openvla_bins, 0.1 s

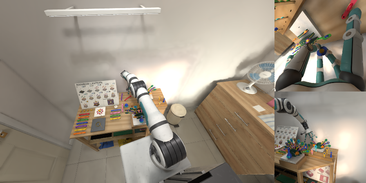R -20 -38 1140, 43 55 72, -16 -73 66, 2, tips 0 -9 147, 102 -33 138, 7 6 147, -6 6 148, -97 -31 141. Base. Camera 938, 0 -67 -74

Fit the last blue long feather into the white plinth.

129 128 128 128 128 125 0 128 128 128 128 128 128 128 128 128 128 128 128 128 128 128 128 128 128
